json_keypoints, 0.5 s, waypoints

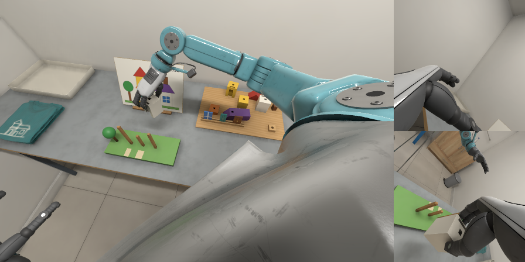R 508 -146 233, 33 8 -94, -20 98 1, 44, tips 15 16 124, 21 75 126, 4 75 125. L 367 231 277, 69 -73 -1, -71 -66 -25, 96, tips 15 12 123, 21 -106 124, 4 -106 125. Base. Head -38 58. Camera 99 -43 642, 42 -33 -85, -62 -79 0
{"right": {"points": [468.5, -155.3, 346.3, 514.2, -177.6, 232.9, 501.4, -114.6, 233.6], "thumb": [15.1, 15.8, 124.4], "index": [20.6, 74.9, 125.6], "middle": [4.1, 75.2, 125.4]}, "left": {"points": [284.2, 318.7, 277.8, 325.6, 192.9, 262.4, 407.4, 269.8, 291.6], "thumb": [15.1, 11.9, 123.1], "index": [21.2, -105.6, 124.3], "middle": [4.1, -106.1, 125.3]}, "base": [0.0, 0.0, 0.000], "head": [-0.664, 1.013]}

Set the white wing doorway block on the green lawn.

{"right": {"points": [459.6, -68.7, 298.0, 506.3, -60.1, 185.0, 473.1, -22.9, 185.2], "thumb": [16.4, 40.8, 119.3], "index": [20.2, 58.8, 122.4], "middle": [4.3, 66.2, 123.2]}, "left": {"points": [284.2, 318.9, 277.8, 325.5, 193.1, 262.3, 407.4, 269.9, 291.6]}, "base": [0.1, 0.1, 0.000]}
